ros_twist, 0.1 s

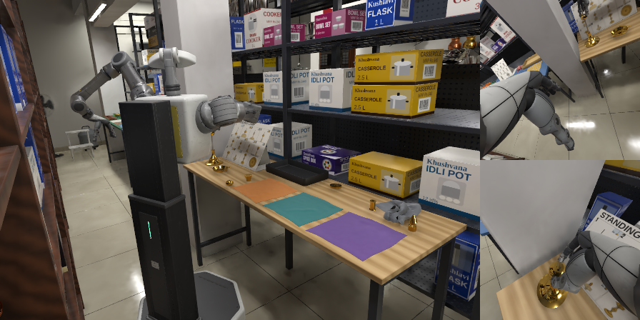R 644 291 217, -18 38 -91, 98 16 -12, 21, tips 15 26 134, 17 78 135, 7 49 67, -11 47 60. L 100 652 270, 0 0 -100, -100 0 0, 104, tips 9 10 133, 25 -112 135, 7 -113 135, -11 -113 131. Base. Camera -915 -985 597, 79 54 -28, 55 -83 -6

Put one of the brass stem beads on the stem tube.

right_twist: {linear: {x: -0.010, y: -0.001, z: -0.034}, angular: {x: 0.00, y: 0.00, z: 0.00}}
right_gripper: {position: 0.006}
right_thumb: {thumb_x: 0.000, thumb_y: 0.000, thumb_z: 0.000}
right_index: {index_x: 0.000, index_y: 0.000, index_z: 0.000}
right_middle: {middle_x: 0.000, middle_y: 0.000, middle_z: 0.000}
right_ring: {ring_x: 0.000, ring_y: 0.000, ring_z: 0.000}
left_twist: {linear: {x: 0.000, y: 0.000, z: 0.000}, angular: {x: 0.00, y: 0.00, z: 0.00}}
left_gripper: {position: 0.104}
left_thumb: {thumb_x: 0.000, thumb_y: 0.000, thumb_z: 0.000}
left_index: {index_x: 0.000, index_y: 0.000, index_z: 0.000}
left_middle: {middle_x: 0.000, middle_y: 0.000, middle_z: 0.000}
left_ring: {ring_x: 0.000, ring_y: 0.000, ring_z: 0.000}
cmd_vel: {linear: {x: 0.000, y: 0.000}, angular: {z: 0.00}}
